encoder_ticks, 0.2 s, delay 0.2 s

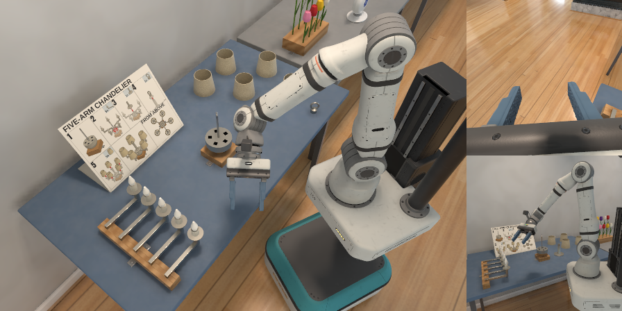R joints 27 3 133 70 68 47, 458 17 342, 42 76 -49, 88 -47 3, 63. Torso joints 464. Base. Camera 676 426 1157, -25 -56 -79, -90 43 -2
2352,2077,3566,2845,2819,2581,63,464,0,0,2048

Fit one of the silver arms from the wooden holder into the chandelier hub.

2272,2159,3510,2835,2591,2686,41,464,0,0,2048
